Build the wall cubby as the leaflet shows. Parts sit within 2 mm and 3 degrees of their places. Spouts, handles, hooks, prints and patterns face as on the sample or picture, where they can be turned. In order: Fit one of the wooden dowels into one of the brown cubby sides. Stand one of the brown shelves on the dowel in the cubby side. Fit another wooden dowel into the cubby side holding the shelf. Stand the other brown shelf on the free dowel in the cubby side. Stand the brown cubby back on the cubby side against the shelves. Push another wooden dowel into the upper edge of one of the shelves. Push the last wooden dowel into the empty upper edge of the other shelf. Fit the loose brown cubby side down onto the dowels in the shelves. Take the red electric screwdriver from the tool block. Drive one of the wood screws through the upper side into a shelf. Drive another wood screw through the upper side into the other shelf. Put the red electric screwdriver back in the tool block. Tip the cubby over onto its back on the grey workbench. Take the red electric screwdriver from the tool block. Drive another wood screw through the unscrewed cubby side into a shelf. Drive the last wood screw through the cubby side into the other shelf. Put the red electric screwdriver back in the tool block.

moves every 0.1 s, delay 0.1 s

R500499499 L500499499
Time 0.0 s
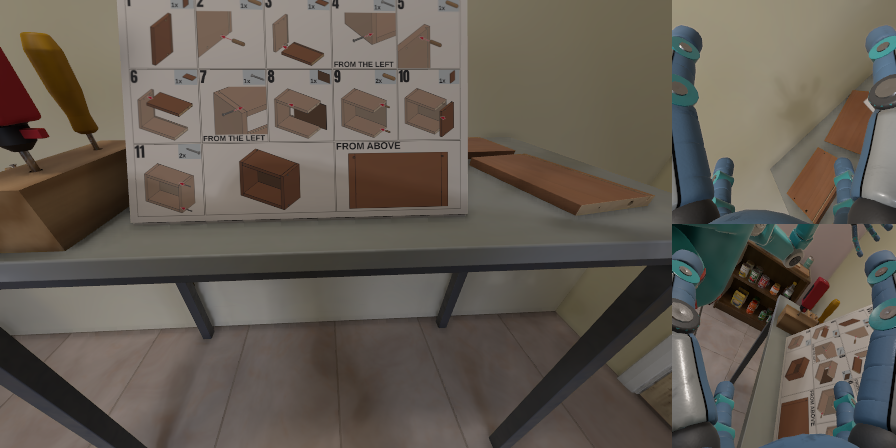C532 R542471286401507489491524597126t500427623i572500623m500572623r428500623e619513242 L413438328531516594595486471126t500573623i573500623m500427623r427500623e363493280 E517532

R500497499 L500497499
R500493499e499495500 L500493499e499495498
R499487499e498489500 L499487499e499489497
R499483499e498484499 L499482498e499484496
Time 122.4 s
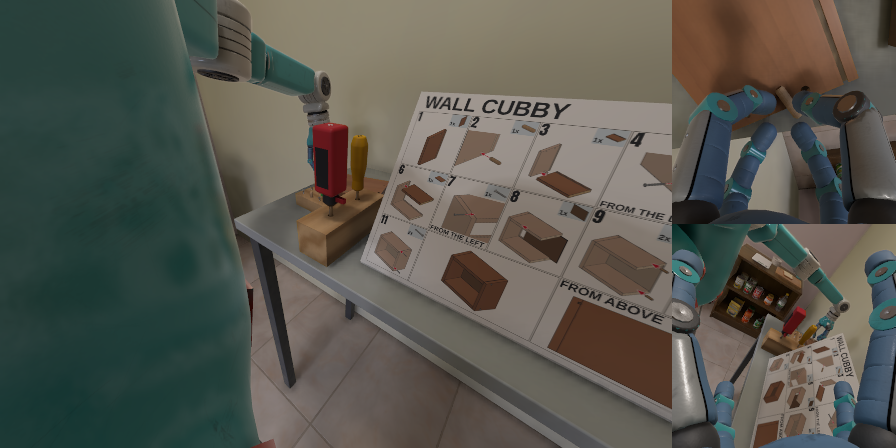C532 R568472243419507559558524578126t500427623i572500623m500572623r428500623e593515161 L493564422513599494486496401021t500517623i517500623m500483623r483500623e457492362 E560533

L499499500499499499500
hold
L499498500500499500500
L499498499
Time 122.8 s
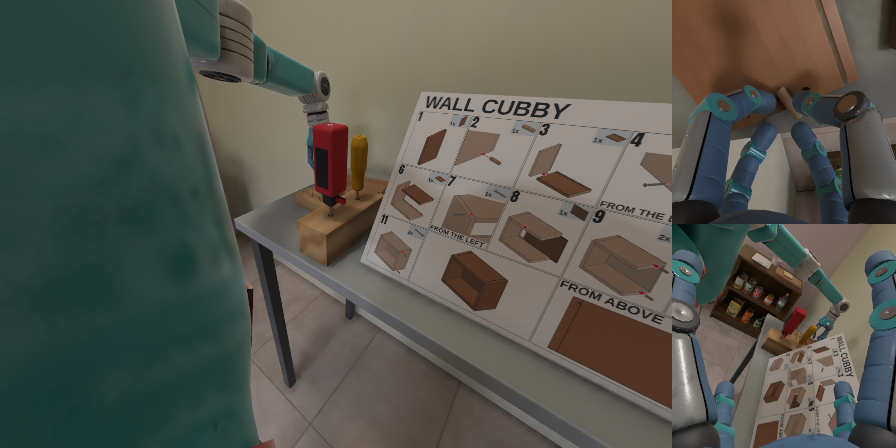C532 R568472243419507559558524578126t500427623i572500623m500572623r428500623e593515161 L493564423514599494487495401021t500517623i517500623m500483623r483500623e457492362 E560533

L499498499500499500500
hold
hold
L499499500500499500500
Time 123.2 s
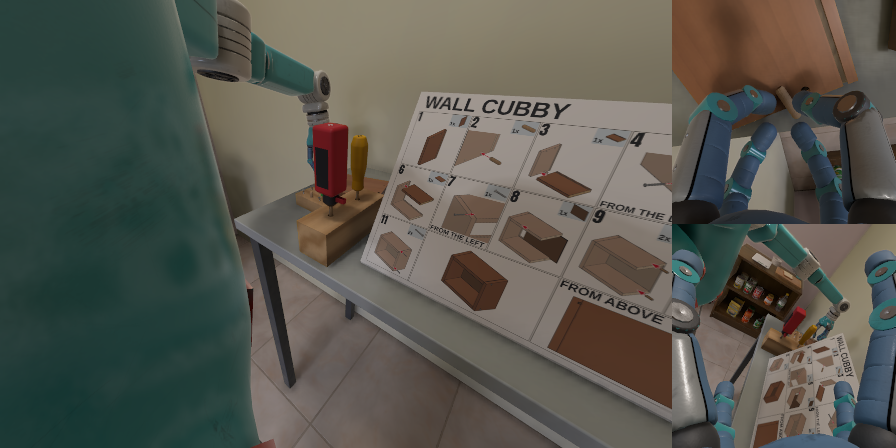C532 R568472243419507559558524578126t500427623i572500623m500572623r428500623e593515161 L493564422513599494488495401021t500517623i517500623m500483623r483500623e457492362 E560533

hold
hold
L500498499500499500500
hold
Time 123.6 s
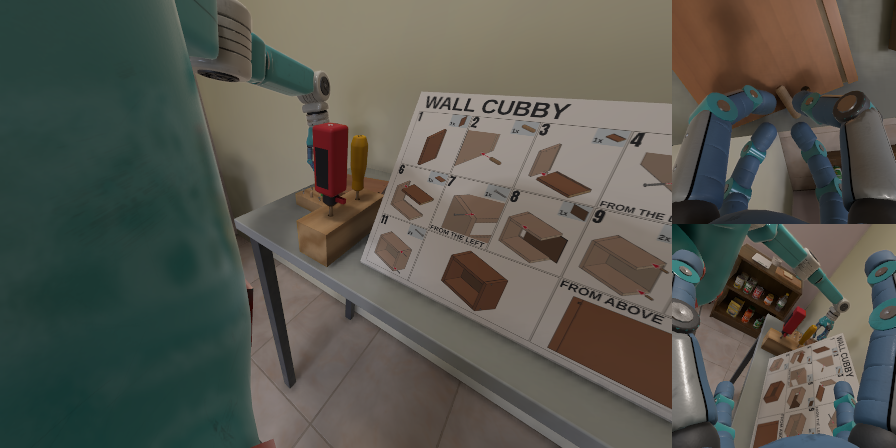C532 R568472243419507559558524578126t500427623i572500623m500572623r428500623e593515161 L493564422513599494489495401021t500517623i517500623m500483623r483500623e456492362 E560533

L499499500
L499499500499499499500
hold
hold
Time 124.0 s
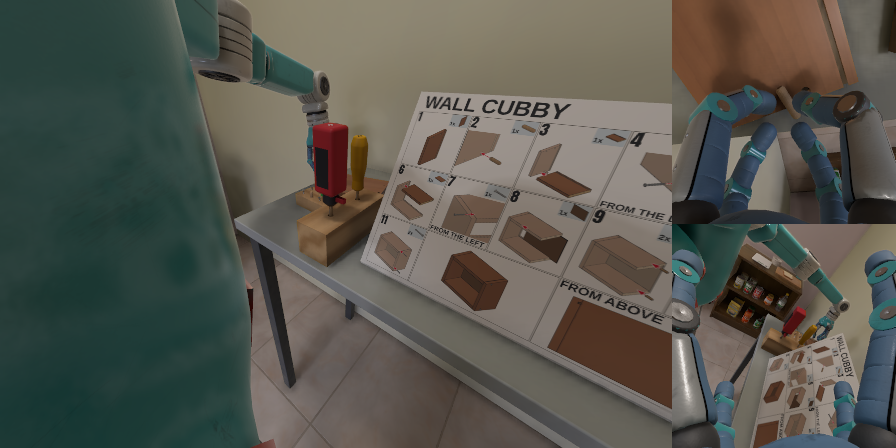C532 R568472243419507559558524578126t500427623i572500623m500572623r428500623e593515161 L493564423514599493491494401021t500517623i517500623m500483623r483500623e457492362 E560533

L499498499500499500500
hold
hold
L499499500500499500500
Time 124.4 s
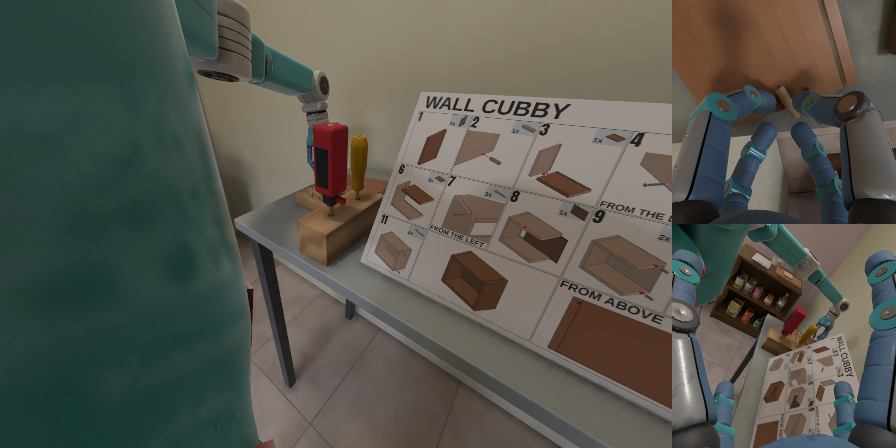C532 R568472243419507559558524578126t500427623i572500623m500572623r428500623e593515161 L493564422514599493491494401021t500517623i517500623m500483623r483500623e457492362 E560533

hold
hold
hold
L500498500500499500500
hold
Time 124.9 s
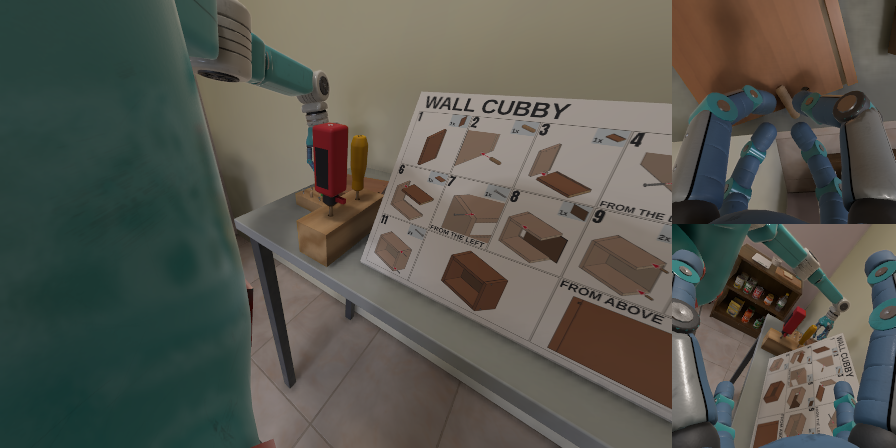C532 R568472243419507559558524578126t500427623i572500623m500572623r428500623e593515161 L493564423514599493493494400021t500517623i517500623m500483623r483500623e457492362 E560533

L499499499
hold
L499498500500499500500
L499498500
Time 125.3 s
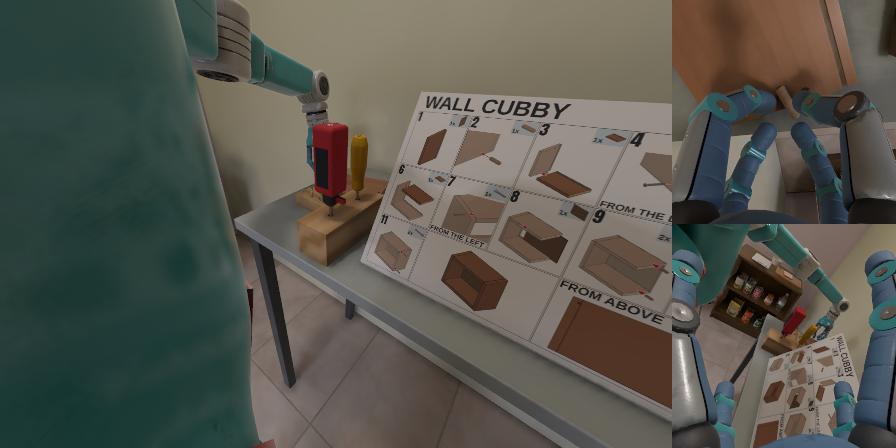C532 R568472243419507559558524578126t500427623i572500623m500572623r428500623e593515161 L493564423514599493494494400021t500517623i517500623m500483623r483500623e457492362 E560533

L499499499499499500500
hold
L500498500500499499500
hold
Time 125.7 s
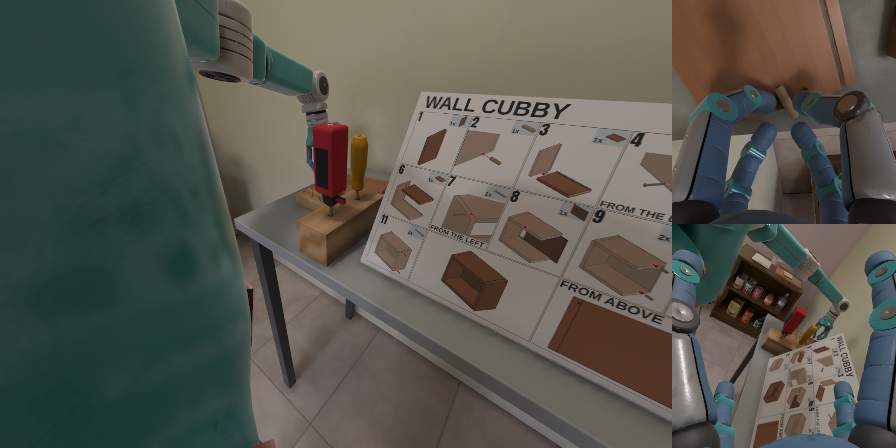C532 R568472243419507559558524578126t500427623i572500623m500572623r428500623e593515161 L493564423515599493495494400021t500517623i517500623m500483623r483500623e457492362 E560533

L499498500500499500500
L499499499
hold
L499499500500499500500
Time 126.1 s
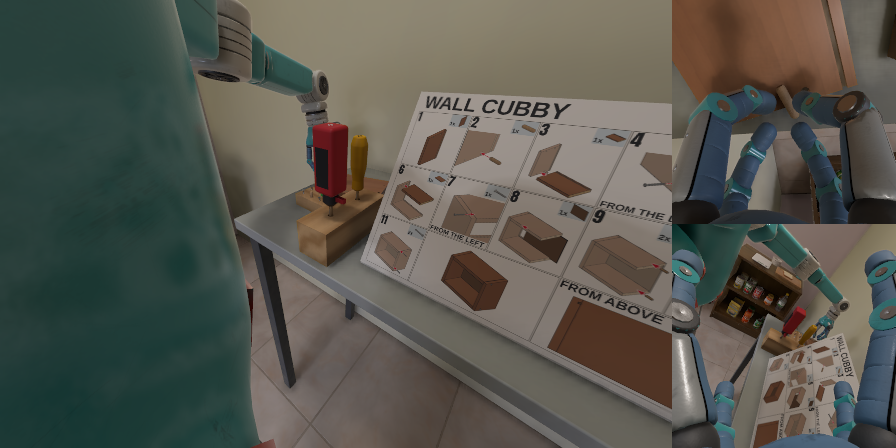C532 R568472243419507559558524578126t500427623i572500623m500572623r428500623e593515161 L493564422515599493496493400021t500517623i517500623m500483623r483500623e457492362 E560533

L499498500
hold
L499498499500499500500
hold
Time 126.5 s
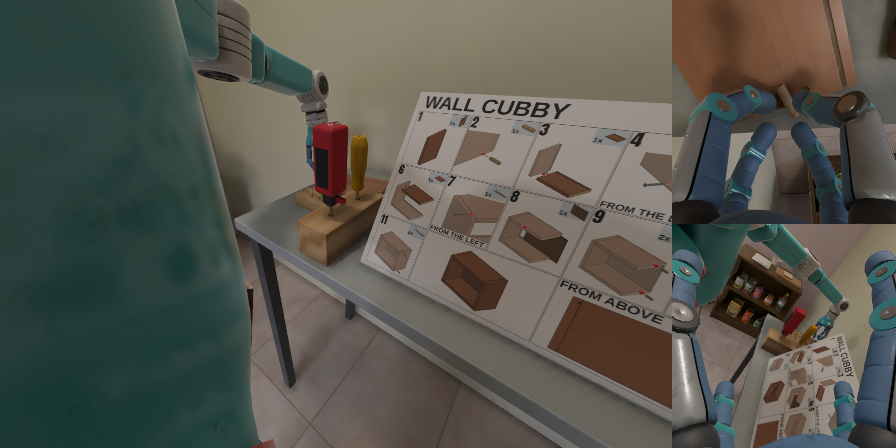C532 R568472243419507559558524578126t500427623i572500623m500572623r428500623e593515161 L493564422515599493497493400021t500517623i517500623m500483623r483500623e456492362 E560533

hold
L499499500499499499500
hold
L500499500500499500500
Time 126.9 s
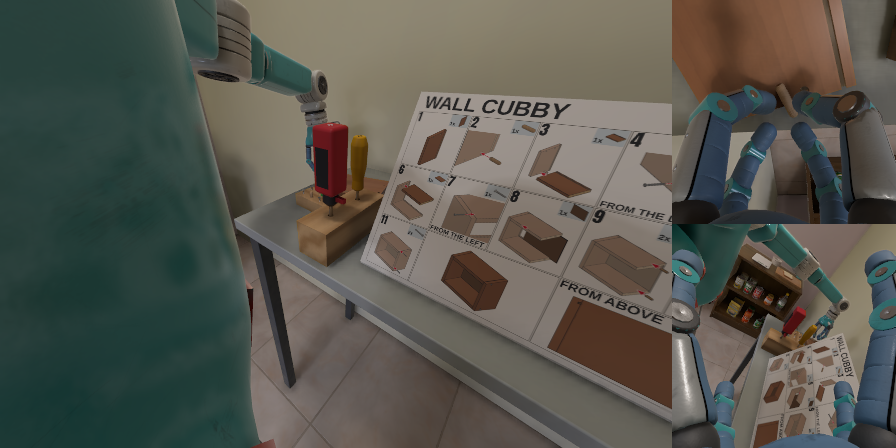C532 R568472243419507559558524578126t500427623i572500623m500572623r428500623e593515161 L493564423516598492498492400021t500517623i517500623m500483623r483500623e457492362 E560533

hold
L499498499
L499498499500499500500
hold
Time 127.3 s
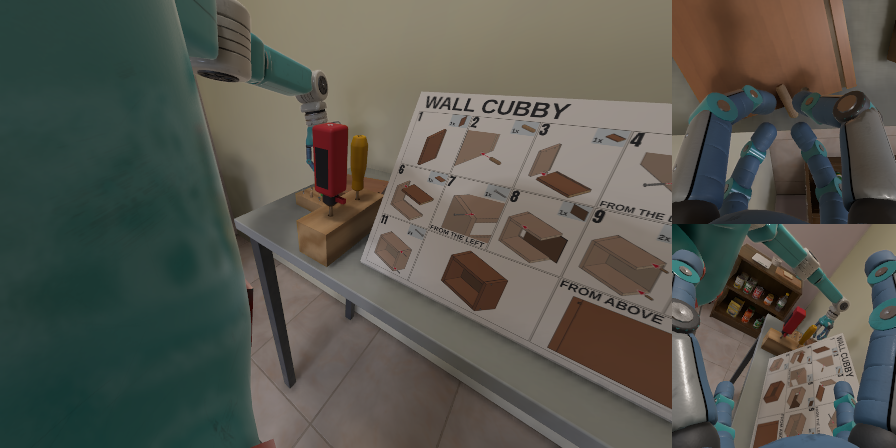C532 R568472243419507559558524578126t500427623i572500623m500572623r428500623e593515161 L493563422515599493500493400021t500517623i517500623m500483623r483500623e456492362 E560533

hold
hold
L499499500499499499500
hold
L500498499500499500500
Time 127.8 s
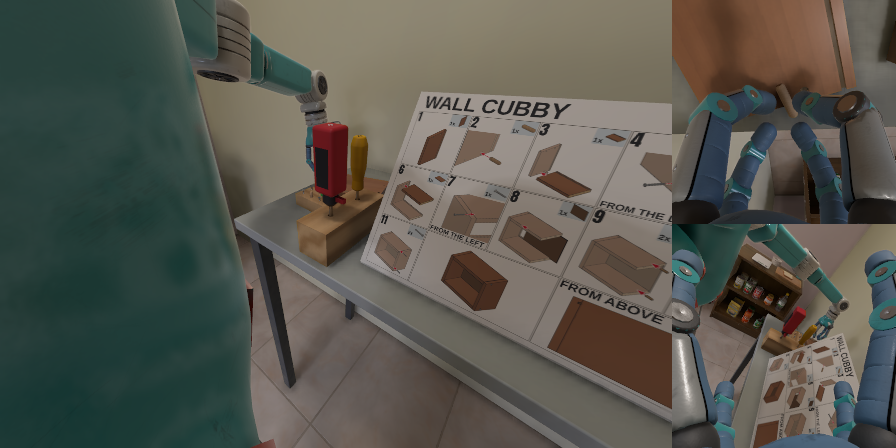C532 R568472243419507559558524578126t500427623i572500623m500572623r428500623e593515161 L492564423516598492501492400021t500517623i517500623m500483623r483500623e457492362 E560533

hold
L498498500500499500500
hold
hold
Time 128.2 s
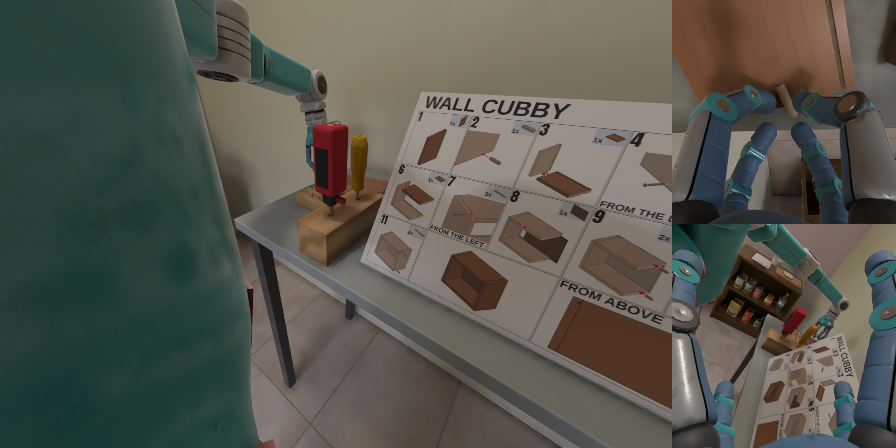C532 R568472243419507559558524578126t500427623i572500623m500572623r428500623e593515161 L492563423516598492502492400021t500517623i517500623m500483623r483500623e456492362 E560533

L500499499500499500500
hold
L499498500500499500500
hold
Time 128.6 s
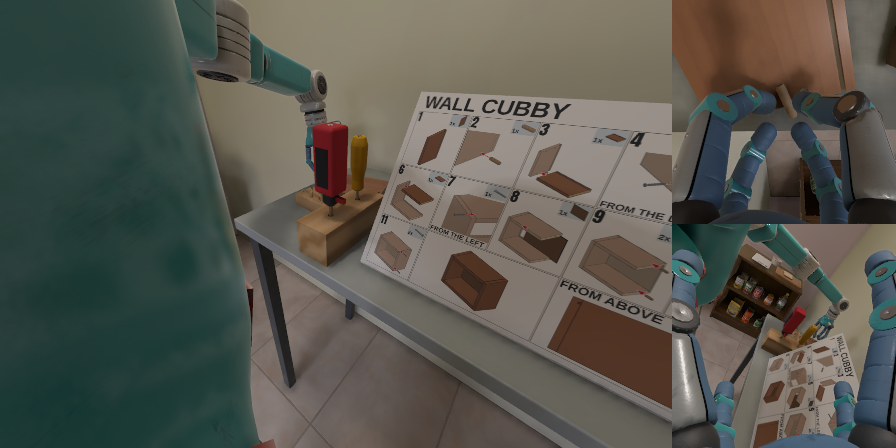C532 R568472243419507559558524578126t500427623i572500623m500572623r428500623e593515161 L492563423516598492503492400021t500517623i517500623m500483623r483500623e456492362 E560533

hold
L499499499500499500500
hold
L499499500499499499500
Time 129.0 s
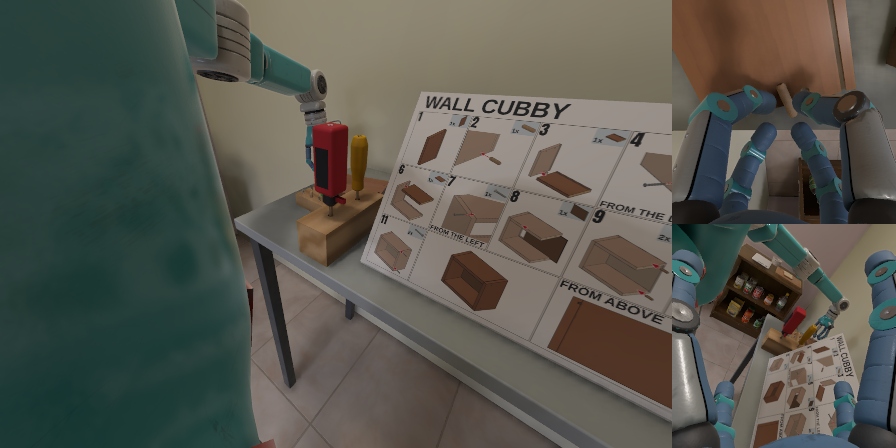C532 R568472243419507559558524578126t500427623i572500623m500572623r428500623e593515161 L492563422516598493504492400021t500517623i517500623m500483623r483500623e456492362 E560533

hold
hold
hold
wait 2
L499498500500499500500
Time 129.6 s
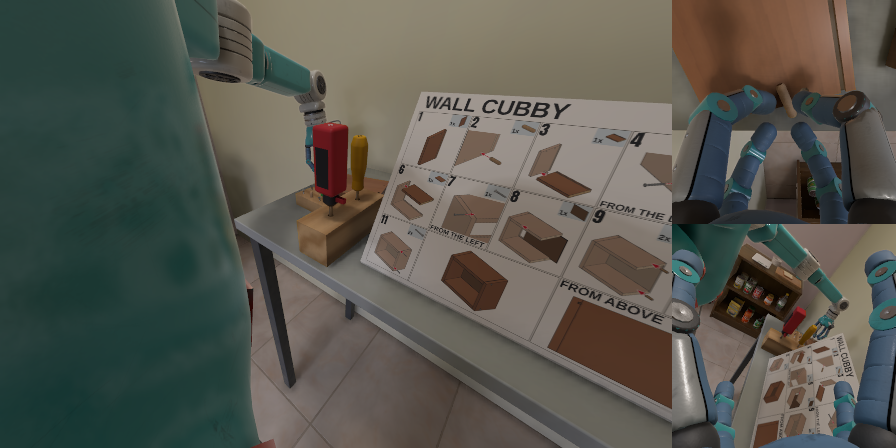C532 R568472243419507559558524578126t500427623i572500623m500572623r428500623e593515161 L492563423517598492505491401021t500517623i517500623m500483623r483500623e457492362 E560533

hold
L499498499500499500500
hold
L499499500500499500500
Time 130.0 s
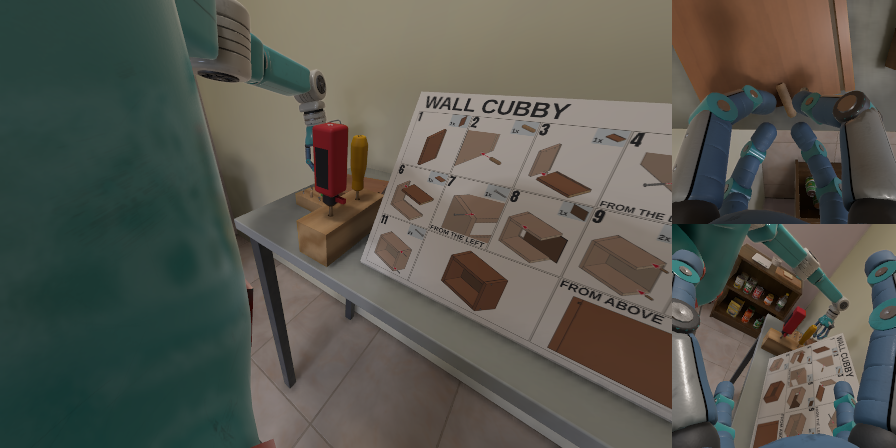C532 R568472243419507559558524578126t500427623i572500623m500572623r428500623e593515161 L492563423517598492506491401021t500517623i517500623m500483623r483500623e456492362 E560533

hold
L500499499500499500500
L499498499
hold
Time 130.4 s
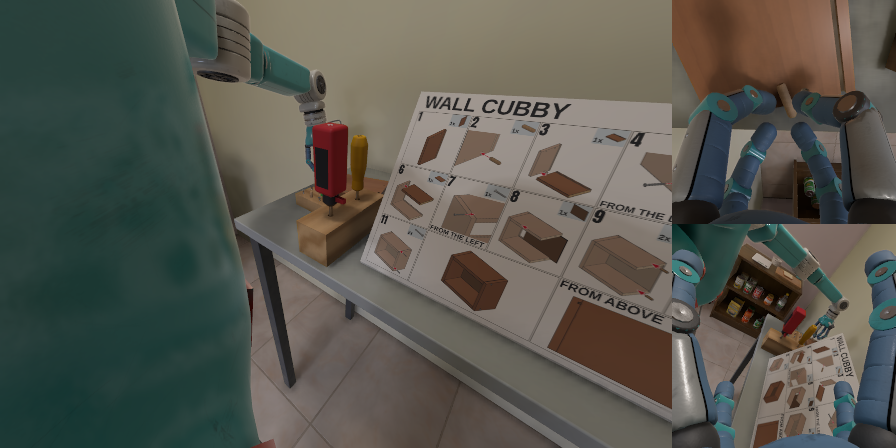C532 R568472243419507559558524578126t500427623i572500623m500572623r428500623e593515161 L492563423517598492508491401021t500517623i517500623m500483623r483500623e456492362 E560533

L499499500500499500500
hold
hold
L499498499499499499500
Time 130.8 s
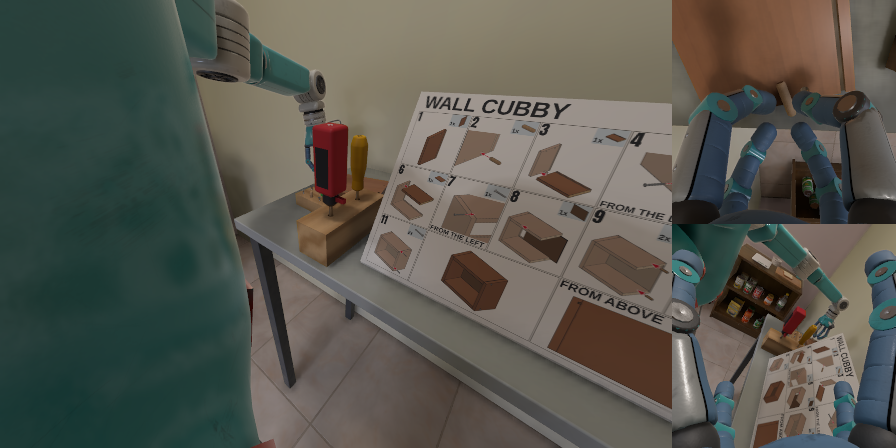C532 R568472243419507559558524578126t500427623i572500623m500572623r428500623e593515161 L492563423517598492509491401021t500517623i517500623m500483623r483500623e456492362 E560533

hold
L499499499500499500500
hold
L499498500
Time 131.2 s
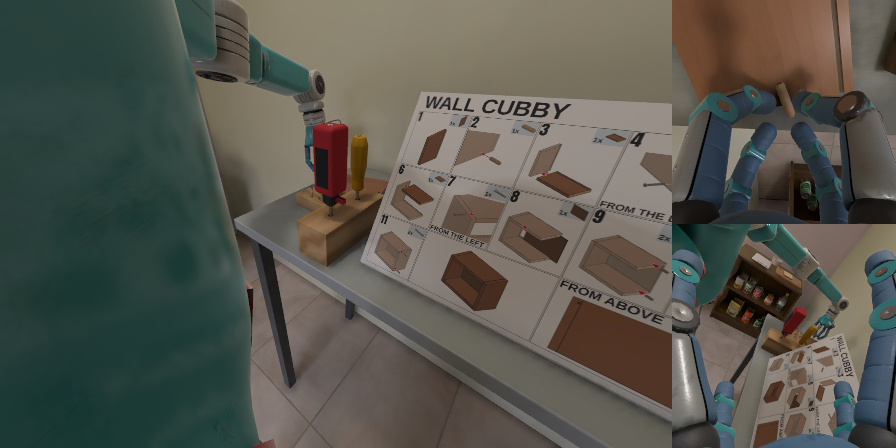C532 R568472243419507559558524578126t500427623i572500623m500572623r428500623e593515161 L492563422517598492510490401021t500517623i517500623m500483623r483500623e455492362 E560533

L500498500500499500500
hold
hold
hold
L499498499499499500500
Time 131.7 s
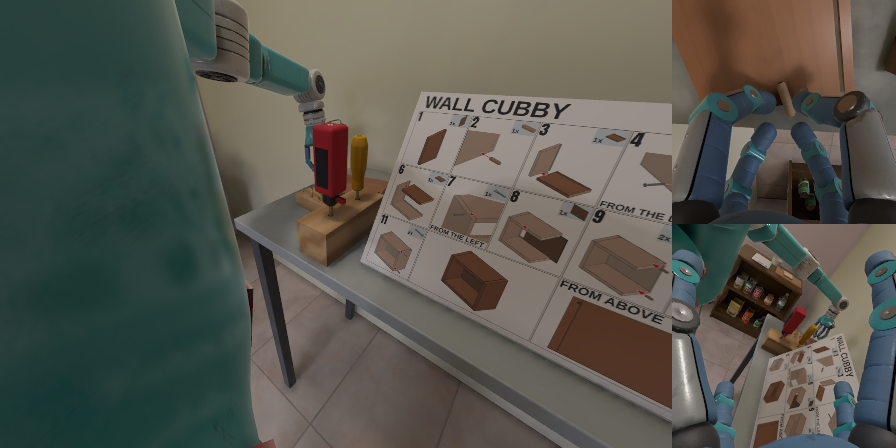C532 R568472243419507559558524578126t500427623i572500623m500572623r428500623e593515161 L492563423517598492511490401021t500517623i517500623m500483623r483500623e456492362 E560533

hold
L499499500500499499500
hold
L499498500500499500500
